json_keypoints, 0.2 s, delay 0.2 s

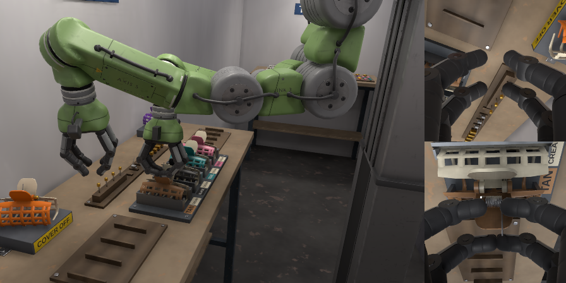R 435 176 944, 0 13 -99, -100 0 0, 11, tips 18 -14 131, 18 12 131, -18 7 128, -18 -6 127. L 529 317 1021, 1 -18 -98, 93 35 -6, 15, tips 19 15 146, 18 -16 147, -18 -16 147, -18 16 147. Base. Camera 127 899 1333, 23 -91 -35, -96 -26 4
{"right": {"points": [434.9, 160.3, 1063.1, 450.1, 175.6, 944.1, 419.5, 175.6, 944.1], "thumb": [18.4, -14.3, 130.5], "index": [18.4, 12.3, 130.7], "middle": [-18.4, 7.4, 127.7], "ring": [-18.4, -5.5, 127.3]}, "left": {"points": [527.9, 338.6, 1139.2, 545.0, 323.3, 1020.2, 512.6, 311.0, 1022.1], "thumb": [18.7, 15.1, 146.3], "index": [18.4, -15.6, 146.8], "middle": [-18.4, -15.8, 146.9], "ring": [-18.4, 15.8, 146.9]}, "base": [0.0, 0.0, 0.000]}

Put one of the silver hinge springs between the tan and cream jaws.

{"right": {"points": [435.5, 156.4, 1050.4, 445.6, 171.9, 931.4, 425.6, 171.9, 931.4], "thumb": [18.4, -9.1, 127.4], "index": [18.4, 3.7, 125.7], "middle": [-18.4, 5.2, 126.4], "ring": [-18.4, -3.8, 126.6]}, "left": {"points": [528.1, 338.5, 1139.2, 545.2, 323.2, 1020.1, 512.4, 310.8, 1022.2], "thumb": [18.7, 15.9, 146.3], "index": [18.4, -15.7, 146.8], "middle": [-18.4, -15.9, 146.8], "ring": [-18.4, 15.9, 146.9]}, "base": [-0.2, 0.0, 0.000]}
